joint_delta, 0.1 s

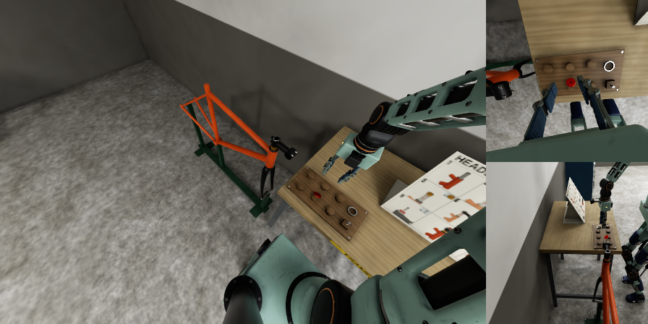R joints -17 21 6 118 -3 40 16, 417 157 138, 1 1 -100, 16 -99 0, 51. Torso joints 392. Base. Camera -33 185 684, 36 39 -85, 73 -68 0

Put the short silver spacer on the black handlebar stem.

R597499539528480476246500 B500500500
